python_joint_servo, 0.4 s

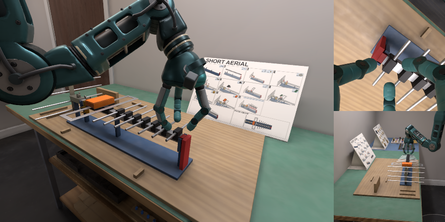R joints 26 0 124 -33 -97 -135, 334 -191 143, 0 1 -100, -12 99 0, 40, tips 0 -30 152, 26 15 152, -23 13 151. Torso joints 767. Base. Camera 19 -361 315, 77 51 -38, 56 -82 5
arm.servo_j([0.461, -0.005, 2.159, -0.568, -1.698, -2.356])
arm.gripper.move(0.040)
arm.move_thumb(0.000, -0.030, 0.152)
arm.move_index(0.026, 0.015, 0.152)
arm.move_middle(-0.023, 0.013, 0.151)
torso.move(0.767)
base.move(0.000, 0.000, 0.000)

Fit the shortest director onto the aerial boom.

arm.servo_j([0.463, -0.006, 2.160, -0.566, -1.697, -2.356])
arm.gripper.move(0.038)
arm.move_thumb(0.000, -0.028, 0.153)
arm.move_index(0.024, 0.014, 0.152)
arm.move_middle(-0.024, 0.013, 0.152)
